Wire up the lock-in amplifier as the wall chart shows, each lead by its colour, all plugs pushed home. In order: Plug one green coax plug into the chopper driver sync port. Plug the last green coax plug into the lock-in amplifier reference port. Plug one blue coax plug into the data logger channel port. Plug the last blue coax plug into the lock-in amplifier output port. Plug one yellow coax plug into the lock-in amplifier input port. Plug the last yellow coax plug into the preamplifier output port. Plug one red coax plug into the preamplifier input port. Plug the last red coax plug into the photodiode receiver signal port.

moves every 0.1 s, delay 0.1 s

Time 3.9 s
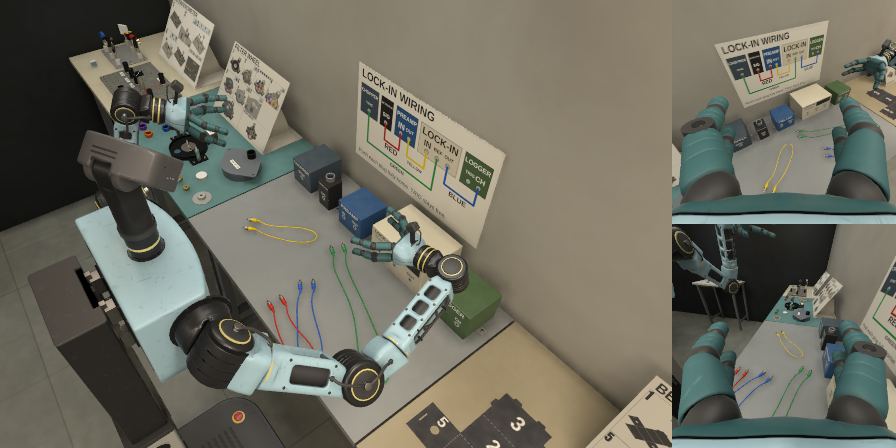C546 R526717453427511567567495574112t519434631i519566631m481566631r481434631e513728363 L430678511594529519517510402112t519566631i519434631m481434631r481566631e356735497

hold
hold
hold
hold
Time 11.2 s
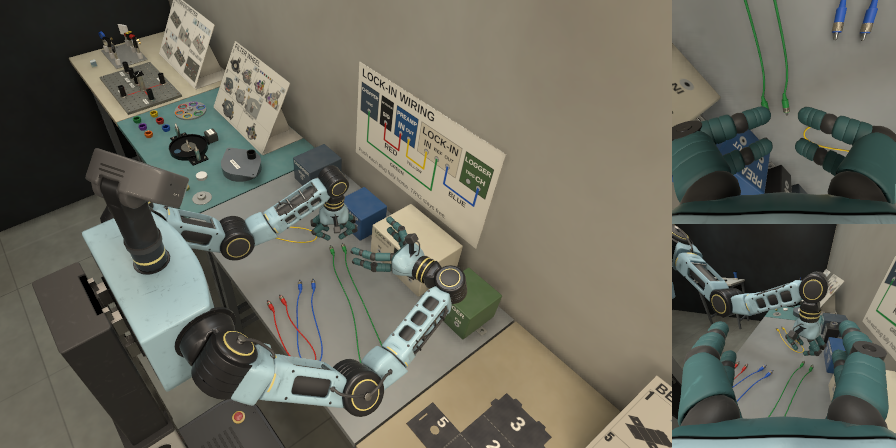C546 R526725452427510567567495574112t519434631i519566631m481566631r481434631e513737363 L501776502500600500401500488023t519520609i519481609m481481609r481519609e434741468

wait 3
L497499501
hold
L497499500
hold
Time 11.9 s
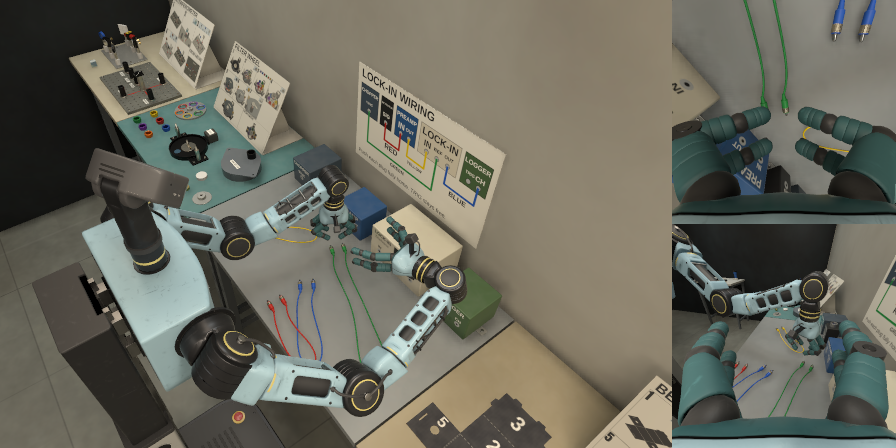C546 R526725452427510567567495574112t519434631i519566631m481566631r481434631e513737363 L500775502500600500401500488023t519520609i519481609m481481609r481519609e434742468

hold
L498502500
L498506501
L497517502
L497529502
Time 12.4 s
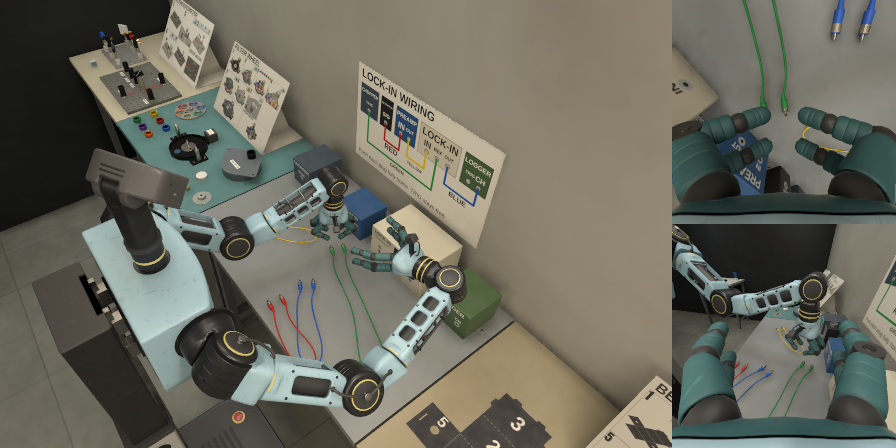C546 R526725452427510567567495574112t519434631i519566631m481566631r481434631e513737363 L500777502500600500401500488023t519520609i519481609m481481609r481519609e434742468

L497543502
L498552501
L498552501
L498548500
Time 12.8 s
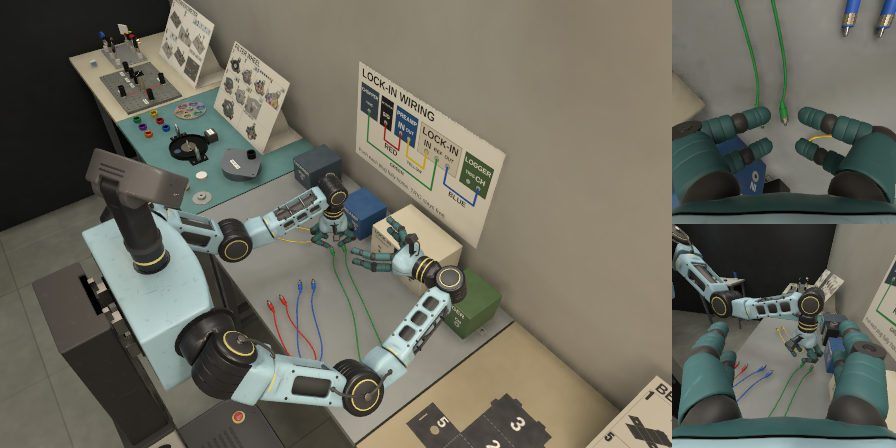C546 R526725452427510567567495574112t519434631i519566631m481566631r481434631e513737363 L500789503499600500401499488023t519520609i519481609m481481609r481519609e432745468

L498538500
L498529499
L498519499
L498512499
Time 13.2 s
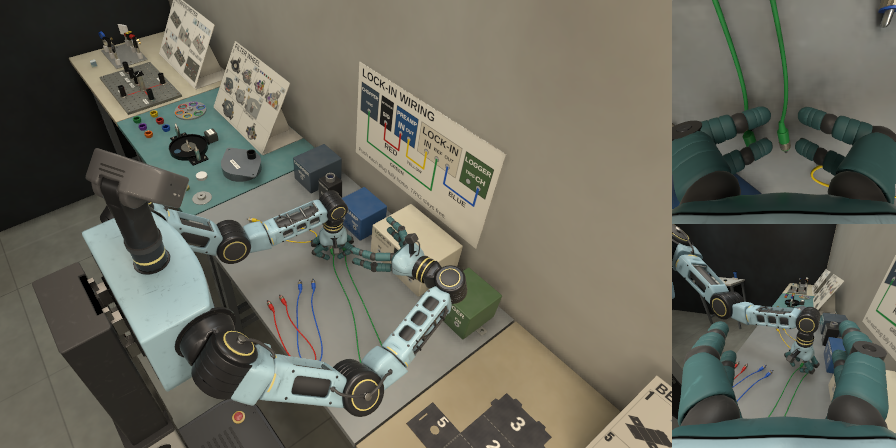C546 R526725452427510567567495574112t519434631i519566631m481566631r481434631e513737363 L500801503499600500401499488023t519520609i519481609m481481609r481519609e431746468

L498506500
hold
Lt500500501
hold
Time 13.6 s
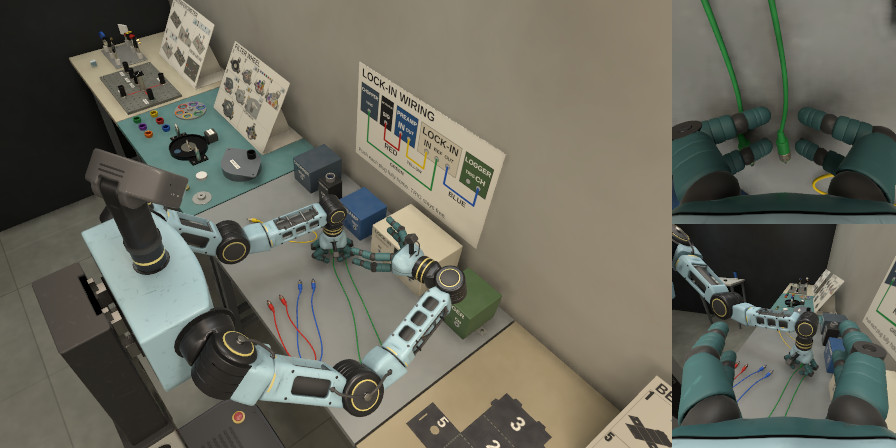C546 R526725452427510567567495574112t519434631i519566631m481566631r481434631e513737363 L500803503500600500401500488023t519519608i519481608m481481608r481519608e431746468

Li500499501m500499501r500501501
hold
Lt500496501i500504501m500504501r500496501
hold
Lt500495500i500505500m500505500r500495500
Lt500495500i500505500m500505500r500495500
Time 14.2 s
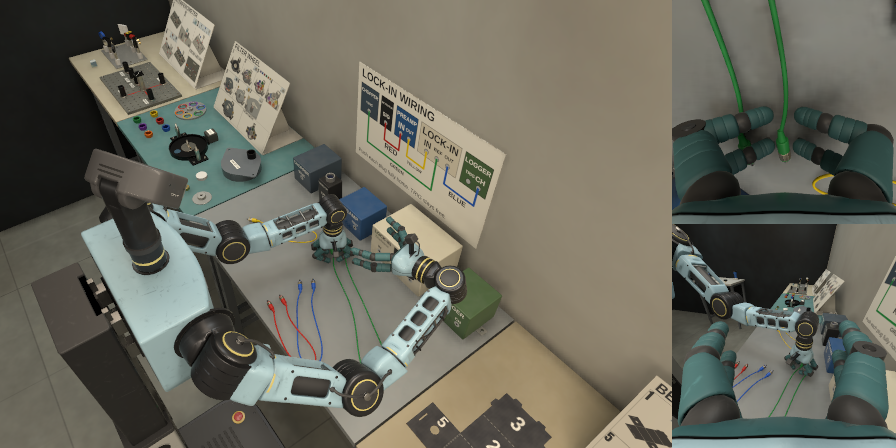C546 R526725452427510567567495574112t519434631i519566631m481566631r481434631e513737363 L500803503500600500401500488015t519515609i519484609m481484609r481516609e431746468

Lt500495500i500505500m500505500r500495500
Lt500496501i500504501m500504501r500496501
Lt500496501i500504501m500499501r500501501
Lt500495500i500505500
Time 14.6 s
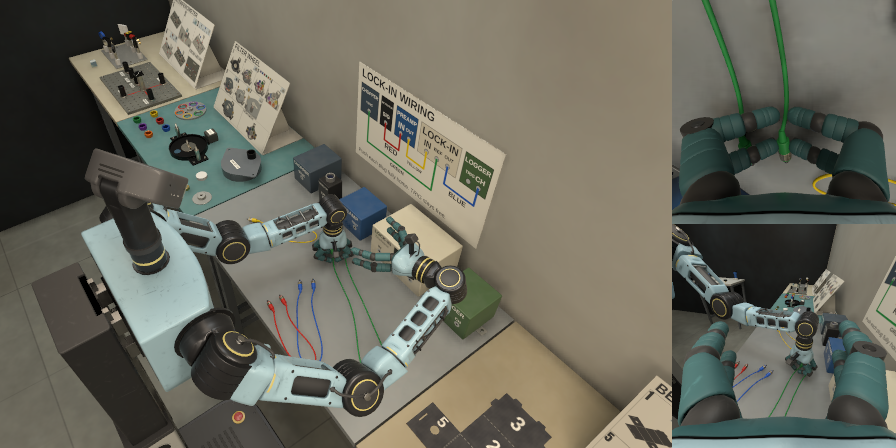C546 R526725452427510567567495574112t519434631i519566631m481566631r481434631e513737363 L500803503500600500401500488004t519510609i519489609m481487609r481513609e431746468

Lt500495500i500505500
Lt500495500i500505500m500499500
Lt500499500i500505500
Lt500499499i500502499m500503499r500497499
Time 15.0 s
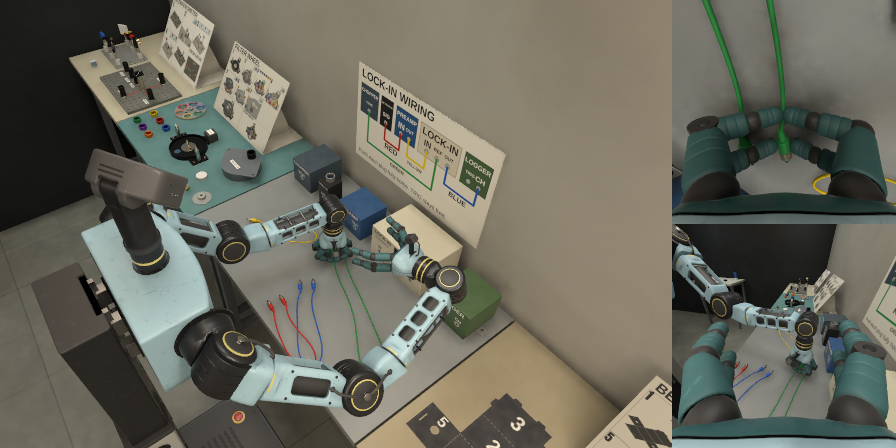C546 R526725452427510567567495574112t519434631i519566631m481566631r481434631e513737363 L500803503500600500401500488000t519506610i519492610m481486609r481514609e431746468

Lt500497497i500504496m500506497r500495497
Li500504497
Lt500497498
L498500500
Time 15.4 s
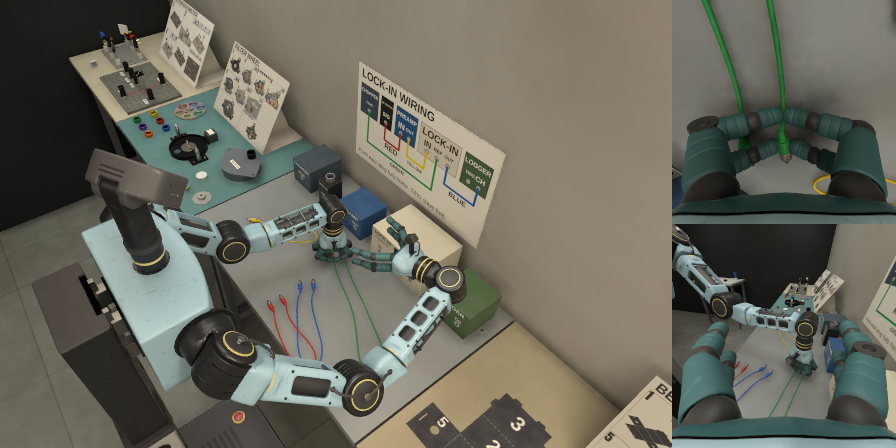C546 R526725452427510567567495574112t519434631i519566631m481566631r481434631e513737363 L500803503500600500401500488000t519506609i519492608m481488608r481512608e431746468

L498498500
L498492500
L498485500
L499479499
L498478499
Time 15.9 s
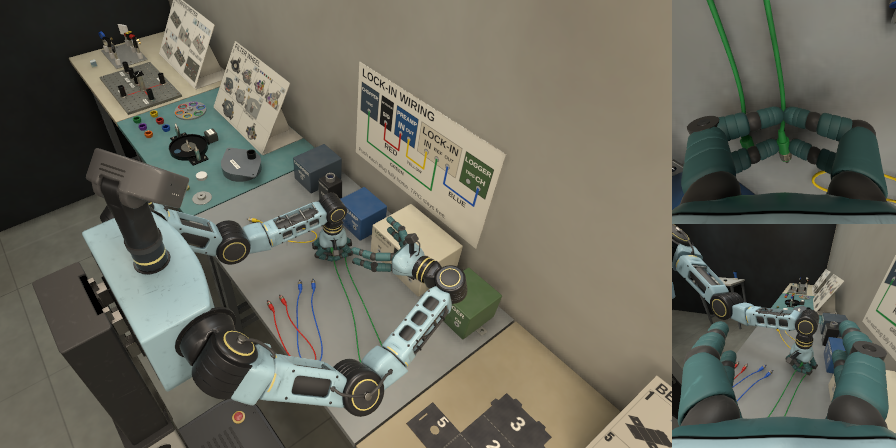C546 R526725452427510567567495574112t519434631i519566631m481566631r481434631e513737363 L500799503500600500401500488000t519506609i519492609m481488608r481512608e431746468

L498482499
L499487500
hold
L499496500
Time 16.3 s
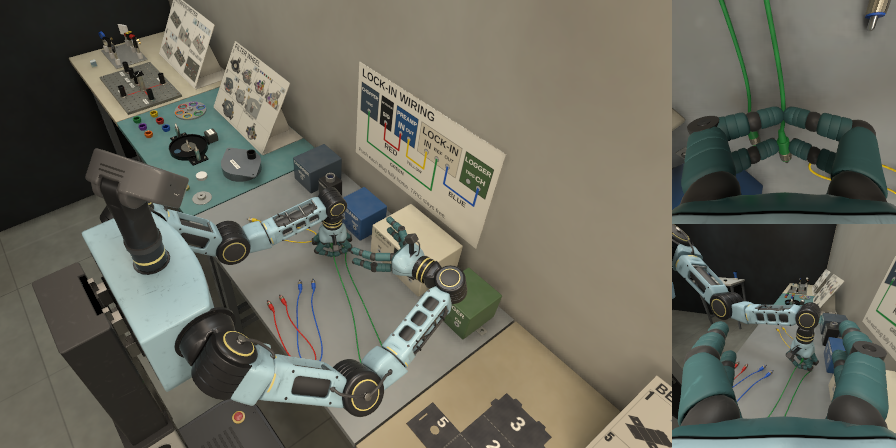C546 R526725452427510567567495574112t519434631i519566631m481566631r481434631e513737363 L500796503500600500401500488000t519507609i519492609m481488608r481512608e431746468

hold
hold
hold
L496498498
L493496496
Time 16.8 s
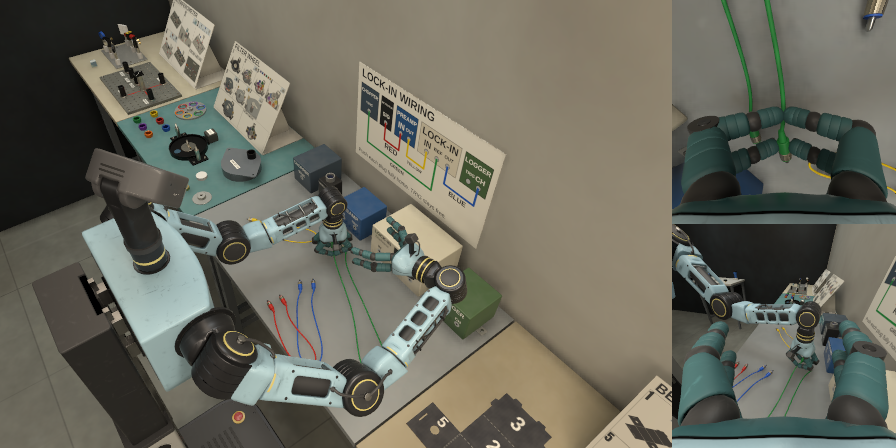C546 R526725452427510567567495574112t519434631i519566631m481566631r481434631e513737363 L500795503500600500401500488000t519507609i519492609m481488608r481512608e431746468

L485491490
L476487484
L470483480
L468482479e478522489
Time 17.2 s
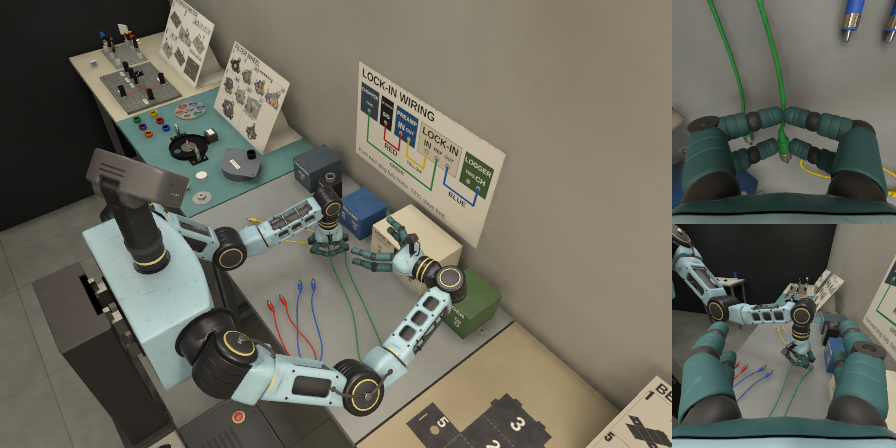C546 R526725452427510567567495574112t519434631i519566631m481566631r481434631e513737363 L495792499501600500401501488000t519507609i519492609m481488608r481512608e427751464

L474485482e482516495
L482490488
L489495493
hold
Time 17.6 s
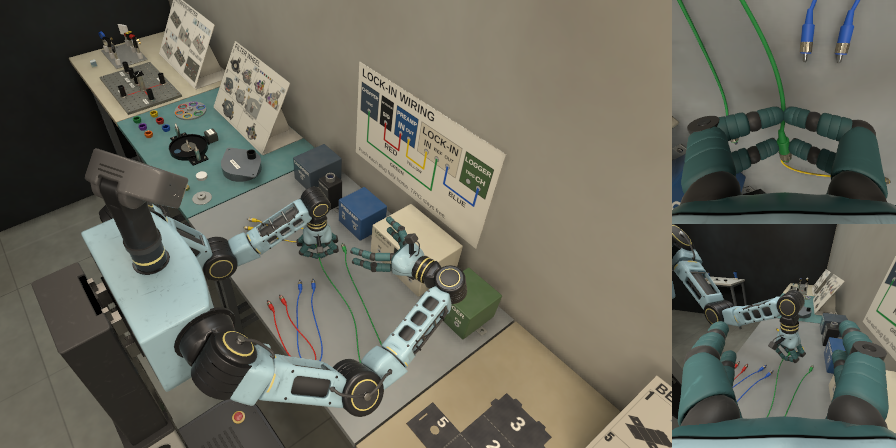C546 R526725452427510567567495574112t519434631i519566631m481566631r481434631e513737363 L488788494501600500401501488000t519507609i519492609m481488608r481512608e422756462

hold
L498499499
hold
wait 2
B500501500
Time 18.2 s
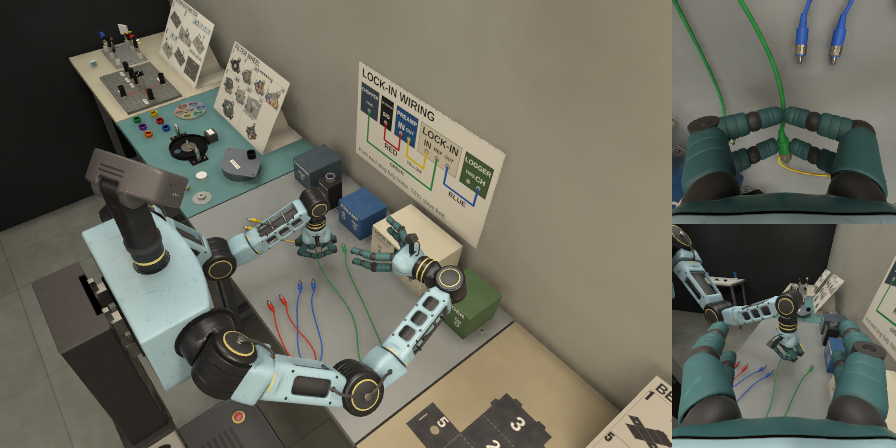C546 R526725452427510567567495574112t519434631i519566631m481566631r481434631e513737363 L488788494500600500401500488000t519507609i519492609m481488608r481512608e422756462

B501507500
B504520500
B506534500
B508547501
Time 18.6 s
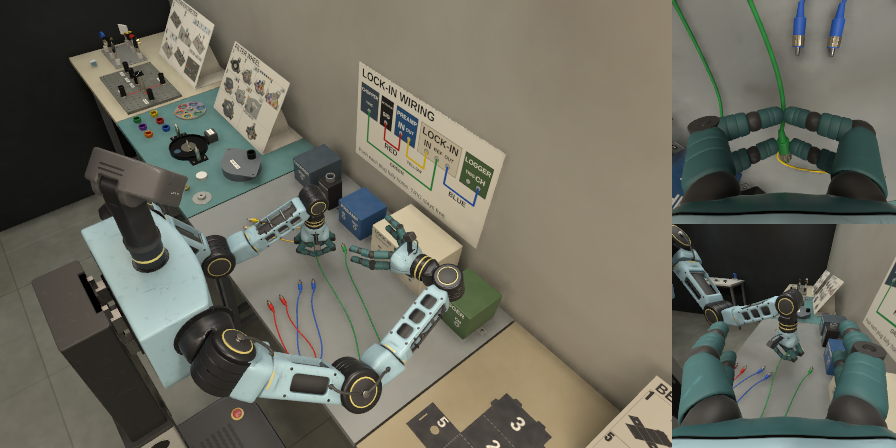C546 R524726458427510568567495574112t519434631i519566631m481566631r481434631e509737370 L485788499500600500401500488000t519507609i519492609m481488608r481512608e418756469

B510555501
B511560501
B511560500
B510557500
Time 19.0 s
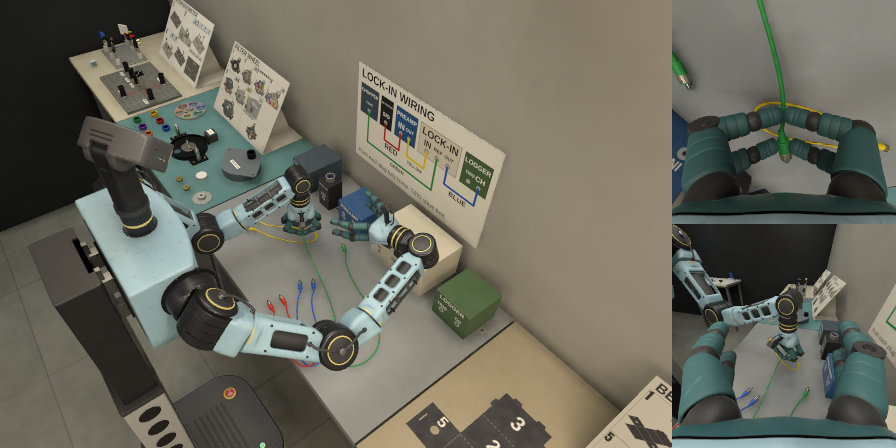C546 R511725482427511567567495574112t519434631i519566631m481566631r481434631e498737392 L472788523500600500401500488000t519507609i519493609m481488608r481512608e407756491

B509549500
B507538501
B504525501
hold
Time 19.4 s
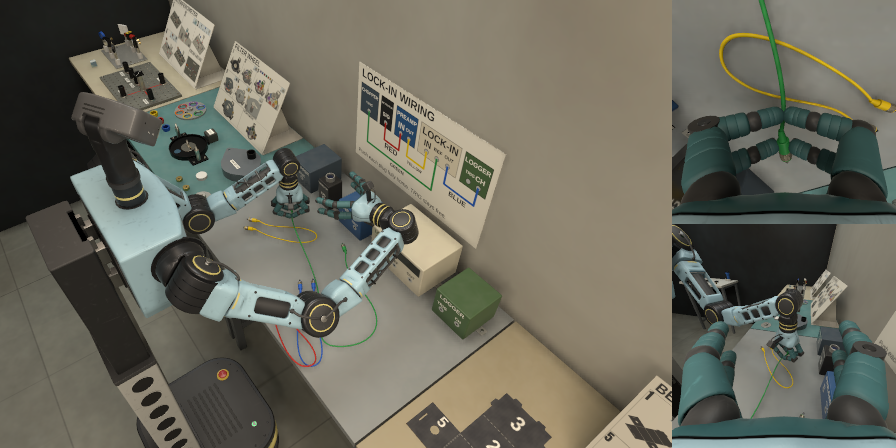C546 R502725498427511567567495574112t519434631i519566631m481566631r481434631e490737407 L464788539500600499401500487000t519507609i519493608m481488608r481512608e398756506

hold
hold
hold
hold
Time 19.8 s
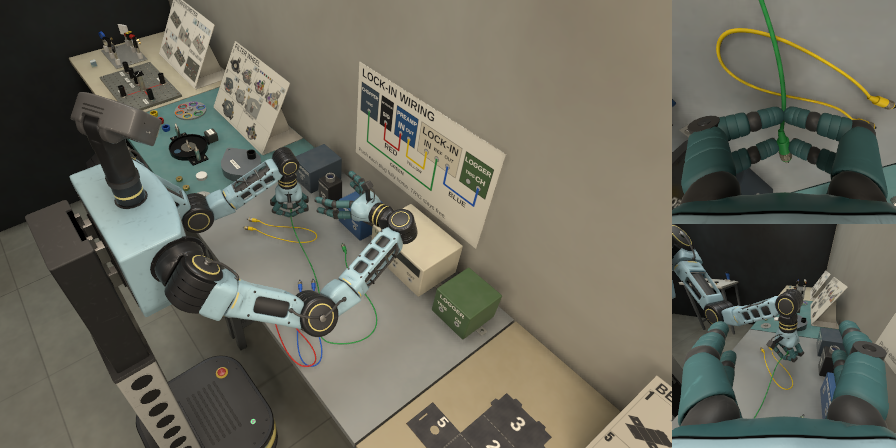C546 R503726496427510567567495574112t519434631i519566631m481566631r481434631e490737408 L465788537500600500401500488000t519507609i519493608m481488608r481512608e398756506

hold
hold
hold
hold
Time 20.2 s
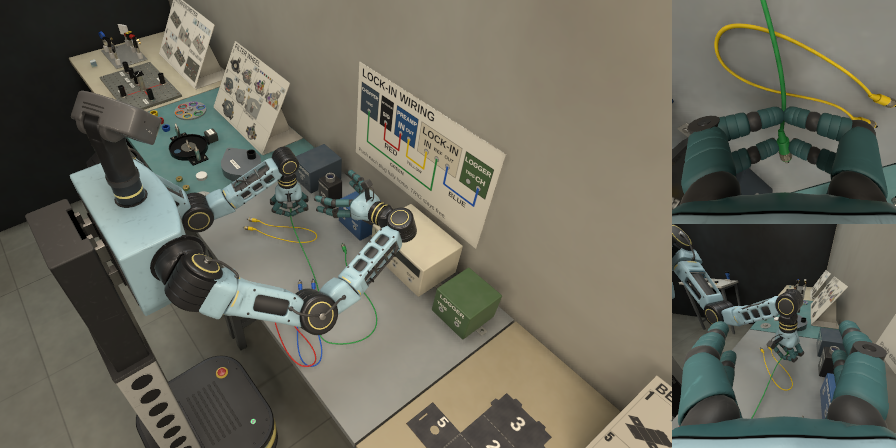C546 R503725497427510567567495574112t519434631i519566631m481566631r481434631e490737408 L464788538500600500401500487000t519507609i519493608m481488608r481512608e398756506

hold
hold
hold
L498499502500502500500
